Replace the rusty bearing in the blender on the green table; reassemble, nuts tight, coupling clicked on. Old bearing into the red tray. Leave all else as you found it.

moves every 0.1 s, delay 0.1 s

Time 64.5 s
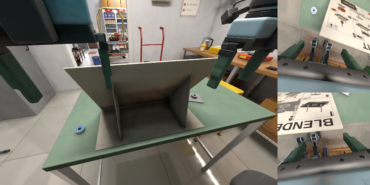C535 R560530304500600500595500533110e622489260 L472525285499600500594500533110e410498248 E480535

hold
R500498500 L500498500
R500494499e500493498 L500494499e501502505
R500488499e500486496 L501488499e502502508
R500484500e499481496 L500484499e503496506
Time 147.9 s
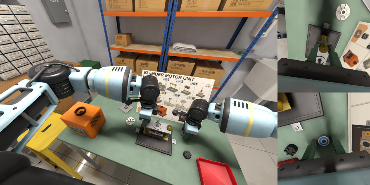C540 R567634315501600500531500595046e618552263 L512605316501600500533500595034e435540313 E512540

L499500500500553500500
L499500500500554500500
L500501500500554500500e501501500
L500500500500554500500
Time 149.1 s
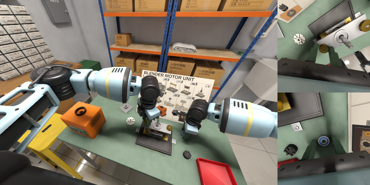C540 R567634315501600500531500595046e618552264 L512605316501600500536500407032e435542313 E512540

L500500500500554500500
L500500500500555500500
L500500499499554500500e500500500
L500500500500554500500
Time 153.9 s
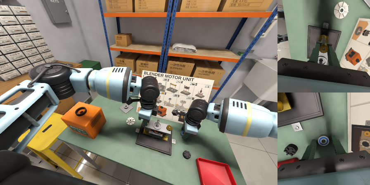C540 R567635315501600500531500595046e618552264 L512606316501600500531500595024e435541313 E512540

L500500500500521501508
L500499500500544500500
L500500500500553500500e499499500
L500500500500554500500
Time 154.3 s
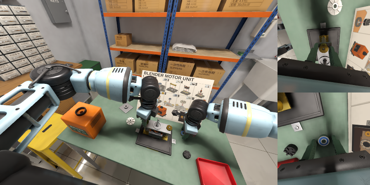C540 R567635315501600500531500595046e618553264 L512606316501600500565500576032e435542313 E512540

L500500500500554500500
L500500500499554500500
L500500500499554500500e500499500
L500500500500554500500
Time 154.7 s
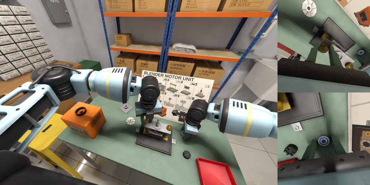C540 R567635315501600500531500595046e618552264 L512606316501600500600499504032e435542313 E512540

L500500500500554500500
L500500500500554500500
L499500500500554500500e500500500
L500500500499554500500
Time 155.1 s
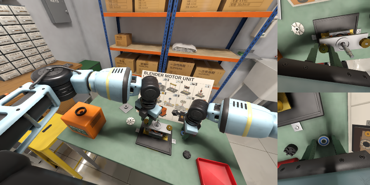C540 R567635315501600500531500595046e618552264 L512606316501600500571500429032e435543313 E512540

L500500500499554500500
L500501500500554500500e500500500
L500500500500554500500
L500499500500555500500
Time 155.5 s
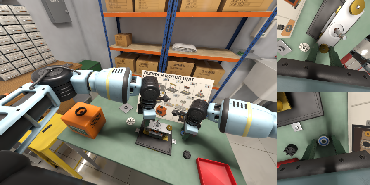C540 R567635315501600500531500595046e618552264 L512606316500600500497500400032e435543313 E512540

L500500500500554500500e500500500
L500500500500553499500
L500500500499554500500
L500500500500554500500e501500500
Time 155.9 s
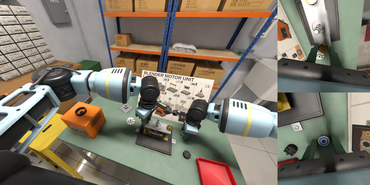C540 R567635315501600500531500595046e618552264 L512606316501600500424500435032e434544313 E512540

L500500500500554500500
L500500500500554500500
L500500500500554500500e500500500
L500500500500554500500
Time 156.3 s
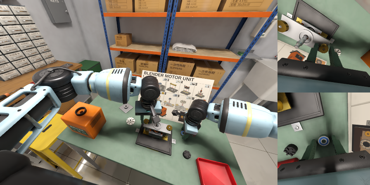C540 R567635315501600500531500595046e618552264 L512606316500600500401500511032e435544313 E512540

L500500500499554500500e500499500
L500500500499554500500
L500500500500554499500
L500500500500551499500e499500500
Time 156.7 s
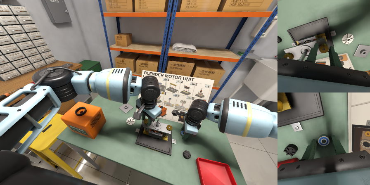C540 R567635315501600500531500595046e618552264 L512606316501600500449500586032e434545313 E512540

L500500500500531500500
L500500500500511500500
hold
hold
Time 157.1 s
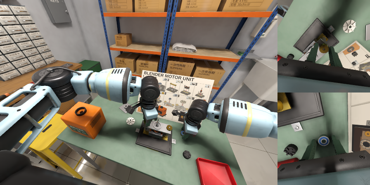C540 R567635315501600500531500595046e618552264 L512606316501600500475500597032e434544313 E512540

L500500500500477500482
L500500500500455500500
L500500500500448500500e501498500
L500500500500447500500
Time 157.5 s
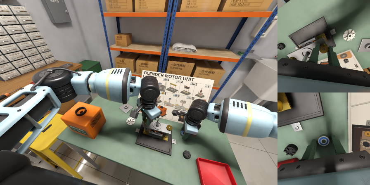C540 R567635315501600500531500595046e618552264 L512606316501600500437501578024e434545313 E512540

L500500500500447501500
L500500500500447501500e501498500
L500500500500447500500
L500500500500447500500
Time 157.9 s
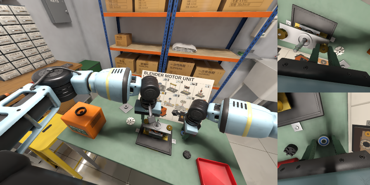C540 R567635315501600500531500595046e618552264 L512606316501600500400501509024e434544313 E512540

L500500500500447501500e501498500
L500500500500447501500
L500500500501447501500
L500500500500447501500e501497500
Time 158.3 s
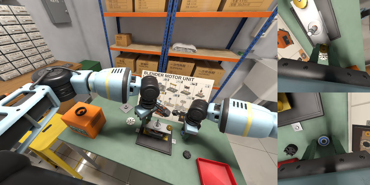C540 R567635315501600500531500595046e618552264 L512606316501600500425500434024e434544313 E512540

L500500500500447501500
L500500500500448501500
L500500500500448500500e501498500
L500500500500447500500
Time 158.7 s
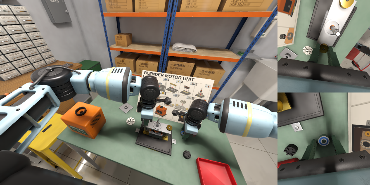C540 R567635315501600500531500595046e618552264 L512605316501600500495500400024e434543313 E512540

L500500500500447501500
L500500500500447501500e501498500
L500500500500447500500
L500500500500447500500
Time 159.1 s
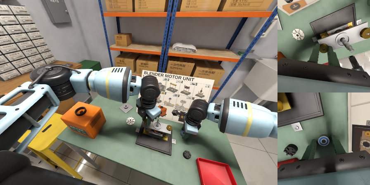C540 R567635315501600500531500595046e618552264 L512605316501600500569499427024e435542313 E512540

L500500500500447501500e501498500
L500500500500447501500
L500500500501447501500
L500500500501447501500e501497500
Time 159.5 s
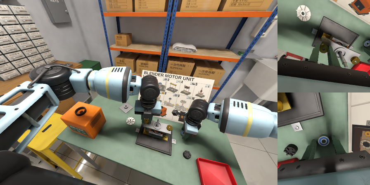C540 R567635315501600500531500595046e618552264 L512605316501600500600499499024e434542313 E512540

L500500500500447501500
L500500500500451500500
L500499500500469500500e501497500
L500498500
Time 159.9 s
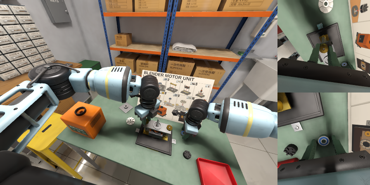C540 R567634315501600500531500595046e618552264 L512605316501600500574499567024e434541313 E512540

hold
hold
L500499500
L500500500500503501510
L500500500500519500508
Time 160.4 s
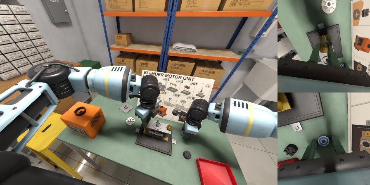C540 R567634315501600500531500595046e618552263 L512605315501600500572499569024e434540313 E512540

L500500500500537500500
L500501500500544500500e501501500
L500501500500546500500
L500500500500546500500
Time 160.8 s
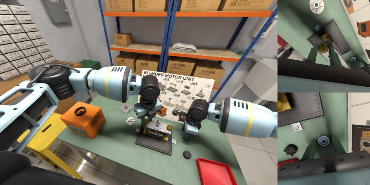C540 R567634315501600500531500595046e618552264 L512605316501600500595499530032e435541313 E512540

L500500500500546500500e501501500
L500500500500546500500
L500500500499546500500
L499500500499546500500e501499500
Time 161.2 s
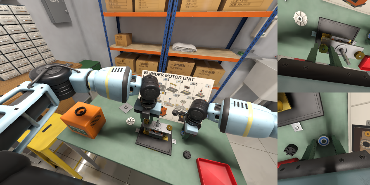C540 R567635315501600500531500595046e618552264 L512605316501600500589499454032e434543313 E512540

L500500500500546500500
L500500500500545500500
L500500499500543500500
L500500500500526500500
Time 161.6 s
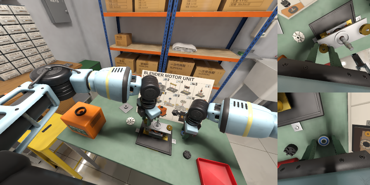C540 R567635315501600500531500595046e618552264 L512605316501600500546499411032e435542313 E512540

L500500500500509500500
hold
hold
L500500500500478500482e501496500
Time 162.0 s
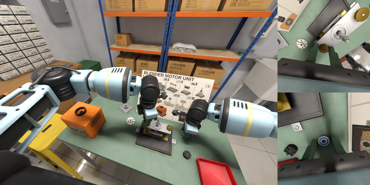C540 R567635315501600500531500595046e618552264 L512605316500600500524500403032e434543313 E512540

L500500500500456500500
L500500500500449500500
L500500500500449500500e501499500
L500500500500449500500
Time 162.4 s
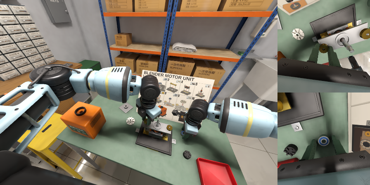C540 R567634315501600500531500595046e618552264 L512605316501600500569499428026e434542313 E512540

L500500500501448501500
L500500500500448501500e501497500
L500500500500452500500
L500499500500470500500
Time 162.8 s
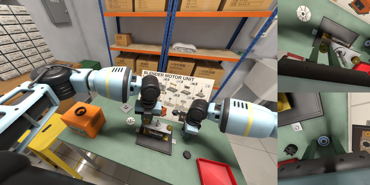C540 R567634315501600500531500595046e618552264 L512605316500600500600500498026e435541313 E512540

L500498500
L500498500
hold
hold
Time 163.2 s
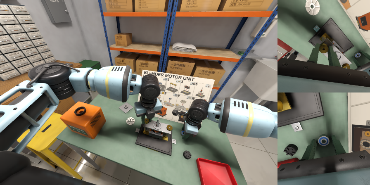C540 R567634315501600500531500595046e618552264 L512604316500600499597500524026e435541313 E512540

hold
R500491500500501500500 L500499500500516500500
R500482500500504500500 L500499500500533500500e500499500
R500479499500509500500e503487497 L500499500500539500500
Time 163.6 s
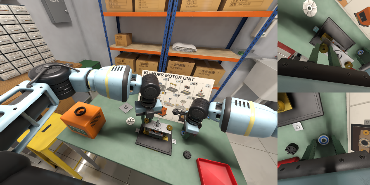C540 R567630314501600500533500594046e619550263 L512604316500600500600500500026e435541313 E512540

R499481499500514500500e502488498 L500497500500537500500
R498483500500517500500e501491499 L500488500500526500500
R498484499500518500500e501493499 L498479502500516500500
R497482500500518500500 L490471509500514500500
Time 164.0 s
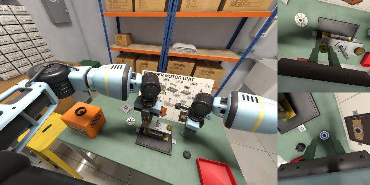C540 R567624315500600500552500585046e619547263 L512601316500600500592500462026e435540313 E512540

R496483499500518500497 L479471516500516500500
R495483499500518500500 L471478523499518500500
R494483499500518500500 L467486528500518500500
R493484498500518500500 L464494530500518500500
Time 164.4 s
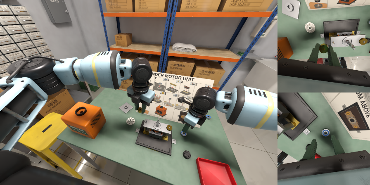C540 R565616314500600500574500568043e620544263 L502590324500600500580500440026e427536312 E512540

R493484498500517500500 L464498529500518500500
R492484498500517500500e497489502 L464502529500519500500e476503495
R491485498500518500500 L464504530500519500500e477503494
R490485497500518500500 L464507530500518500500e479505494
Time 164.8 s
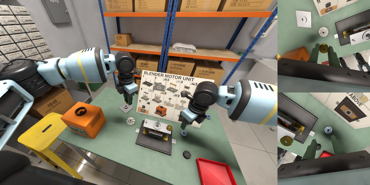C540 R561608313500600500591500542043e618539263 L485590339501600500557499418026e413537309 E512540

R489486497500518500500 L465510529500518500500e483507495
R489487497500518500500 L466513528501519500500e485507495
R488488497500517500497 L466516528501519500500
R487488498500517500500 L466519528500519500500
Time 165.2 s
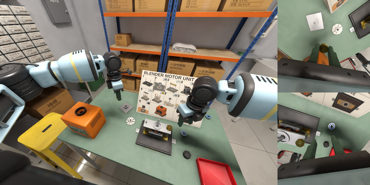C540 R557603312500600501598500519043e617537264 L471595350501600500535500406026e407540308 E512540

R486489497500518500500 L468522526500518500500
R486489497500518500500 L470525525501518500500
R486491496500518500500 L474530522501519500500
R485492496500518500500 L479536518500519500500
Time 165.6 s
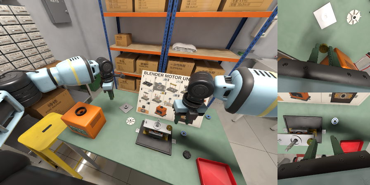C540 R550598311501600501600500492040e614534267 L458605362501600500508500400026e404545306 E512540

R484493497500518500500 L484540514501518500500e503515502
R483495497500518501500e489494507 L491542508501518500500
R483497496500518501500e490493506 L496540503501517500500
R484501496500517500500 L500531500501513500500
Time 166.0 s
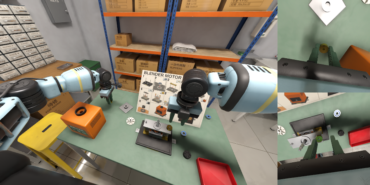C540 R543595309500600501594500465040e610532269 L452623367501600500480500402026e405552307 E512540

R487506496499515500500 L500524499500509500500
R492507498500511500500 L500510501500505500500
R497510499500507500500
hold
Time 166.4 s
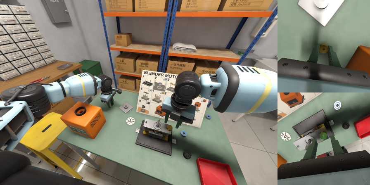C540 R538598308500600500585500447040e606531272 L452631367501600500469500405026e406557307 E512540

R500502500
hold
hold
R500508501 L500504500
R500515501 L500508500
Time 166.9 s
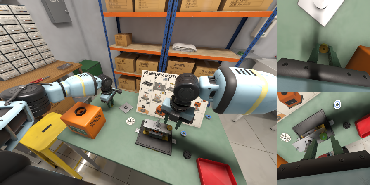C540 R538599308500600500584500446040e606532272 L452631367501600500469500405026e406557307 E512540

R500516501 L501508500
R500513501 L501504500
R500510500 L500504500
R500507500 L499504500
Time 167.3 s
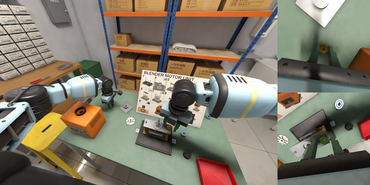C540 R538606308500600500584500446040e605535273 L452634367501600500469500405026e407558307 E512540

L500502500
hold
R500500500500500500460
hold
